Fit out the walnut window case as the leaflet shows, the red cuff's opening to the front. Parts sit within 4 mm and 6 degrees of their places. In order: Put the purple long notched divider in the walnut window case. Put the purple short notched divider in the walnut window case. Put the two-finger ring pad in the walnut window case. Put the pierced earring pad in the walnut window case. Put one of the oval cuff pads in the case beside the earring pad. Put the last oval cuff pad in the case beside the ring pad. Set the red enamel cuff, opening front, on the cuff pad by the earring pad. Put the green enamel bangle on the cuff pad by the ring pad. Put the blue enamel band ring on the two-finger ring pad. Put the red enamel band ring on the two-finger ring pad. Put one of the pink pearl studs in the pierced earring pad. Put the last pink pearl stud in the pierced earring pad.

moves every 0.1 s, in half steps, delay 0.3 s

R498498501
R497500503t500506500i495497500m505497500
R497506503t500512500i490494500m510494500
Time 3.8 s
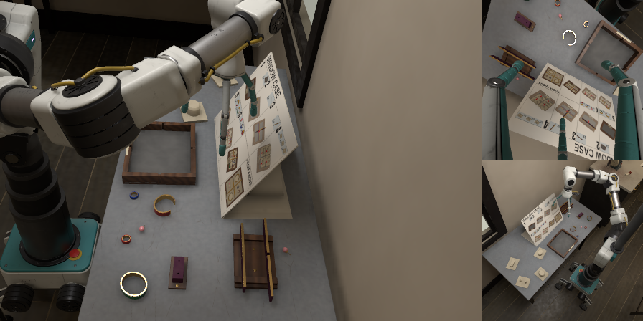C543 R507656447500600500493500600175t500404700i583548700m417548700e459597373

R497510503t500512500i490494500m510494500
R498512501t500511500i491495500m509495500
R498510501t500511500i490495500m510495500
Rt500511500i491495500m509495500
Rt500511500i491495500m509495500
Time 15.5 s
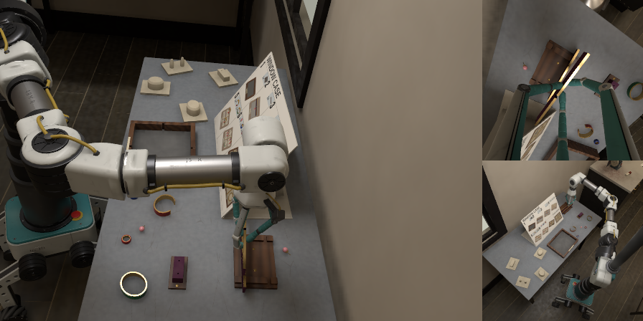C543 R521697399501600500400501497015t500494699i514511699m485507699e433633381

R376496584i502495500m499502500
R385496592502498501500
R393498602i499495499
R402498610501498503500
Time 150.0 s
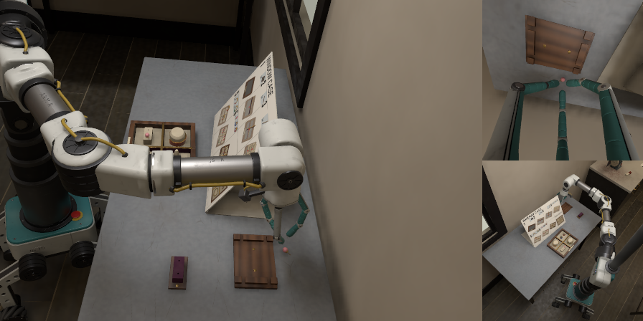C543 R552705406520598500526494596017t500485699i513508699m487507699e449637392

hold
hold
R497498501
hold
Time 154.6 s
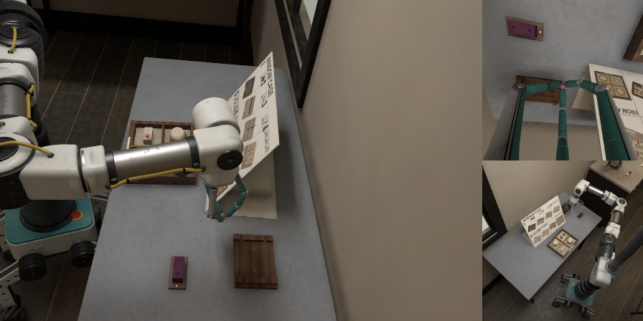C543 R508697417510599510535487593009t500488698i509505699m491505699e418631375

R415500607536524529500e480504494
R423500607536524526500e480504494
R427500608537526524500t500505499i494496498m507496497e476502494
R430500607538526522500t500506499i493496498e469498492
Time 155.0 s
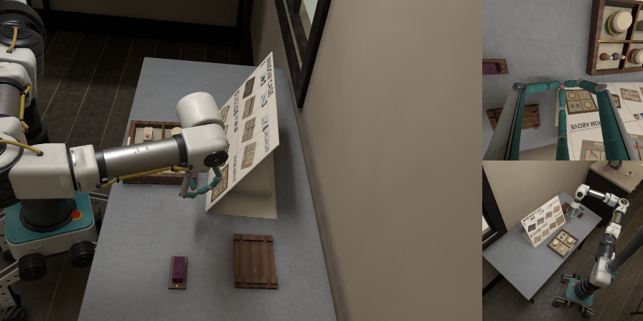C543 R492697435497596528548477584009t500488698i509505699m491505699e414631374

R432502604536528521500t500505499i494496498e467498493
R435502603537528520500t500506498i492496497e464500493
R435502603537528520500e462502492
R435502603537528520500t500505498i493496497
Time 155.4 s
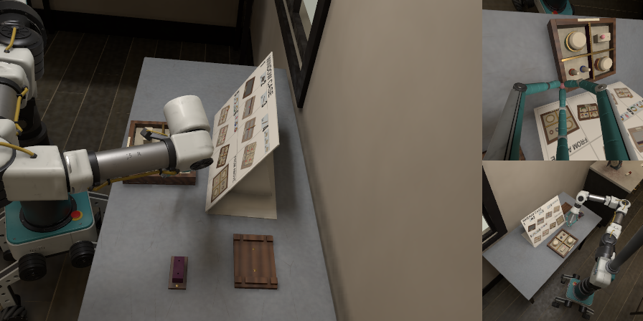C543 R480697454491588547563468570009t500488699i509505699m491505699e410631373

R437502604537530517500t500504499i494496498m506496498
R437504604537530517500t500503499i495497498m505497498
R436506601535530516500t500504499i495496498m506496498e461506494
R438506598535530516500i494496497m507496497
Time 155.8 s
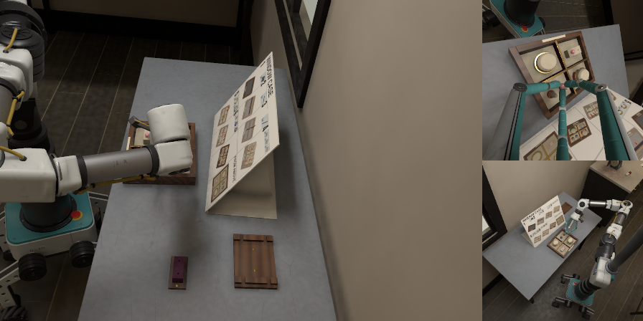C543 R470697471491575565577463552009t500488699i509505699m491505699e405631372

R441508593532530514500t500506498i493495497
R444510585530528513500t500504499i495497498m505497498
R453518572525524509500
R465524554520518506500
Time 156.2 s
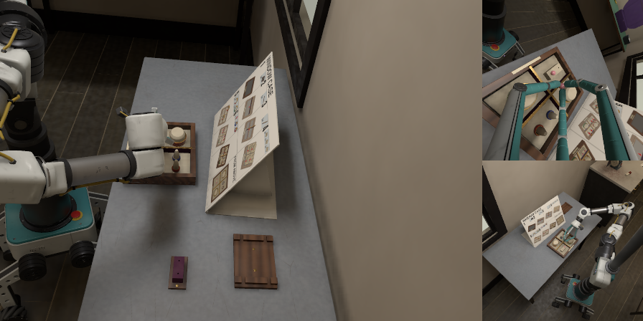C543 R461698489498561579587463531009t500488699i509505699m491505699e400631371

R478528533
R488530518
R493524507
hold
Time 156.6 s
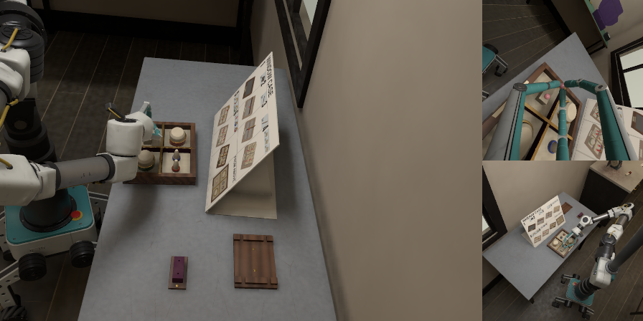C543 R455701499505551586592464516009t500488699i509505699m491505699e399633371

R497504501500500500500
hold
hold
hold
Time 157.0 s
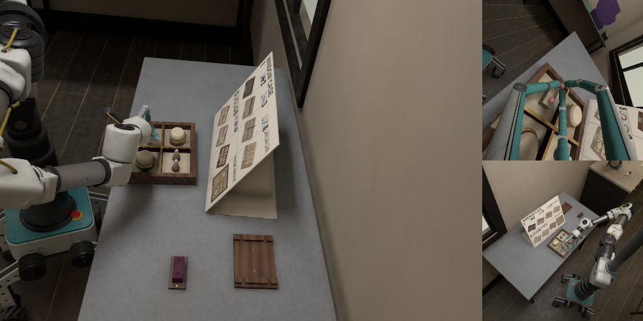C543 R455704500505550586592464516009t500488699i509505699m491505699e400634371

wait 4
R498500503497502501500
R501502506494502501500
R501506506e507502500
R501508503e503510502
R499512502e499506497
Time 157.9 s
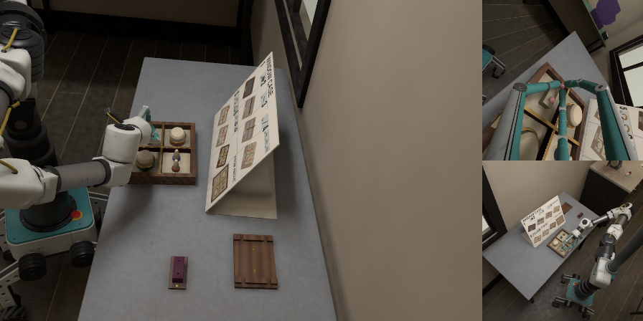C543 R455704500505551586592464515009t500488699i509505699m491505699e401634371

R497512501e501500498
hold
hold
hold
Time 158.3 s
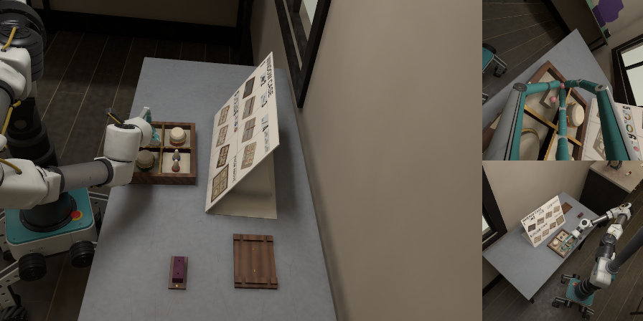C543 R455707500505552585592465515009t500488699i509505699m491505699e403634372

hold
Rt500502499i498499499m502498499
Rt500501500i500500501m500500501
Rt500499500i501500500m499501500
Rt500498500i501501500m499501500
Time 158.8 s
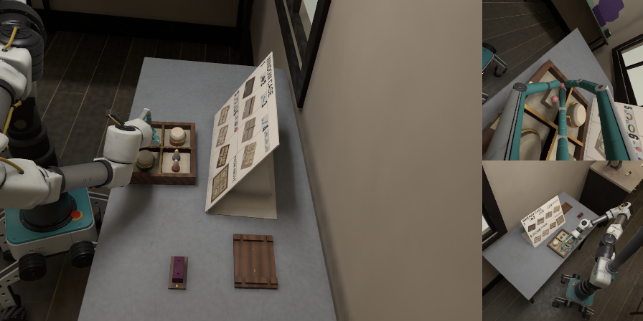C543 R455707500505552585592465515010t500488699i510505699m491505699e403634372

Rt500498500i501501499
hold
R498494496i502501500m498501500
R497486491
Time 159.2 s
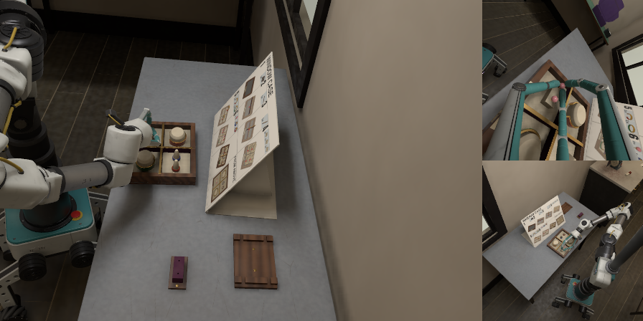C543 R455707500505552585592465516013t500486699i511506699m489506699e403634372

R497472479m498501500
R495456468
R496450462
R494456465
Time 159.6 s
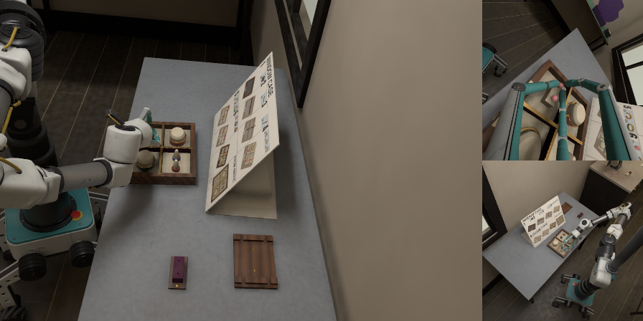C543 R455705499505552585592465516016t500485699i512507699m487507699e401633371

R495468475
hold
hold
hold
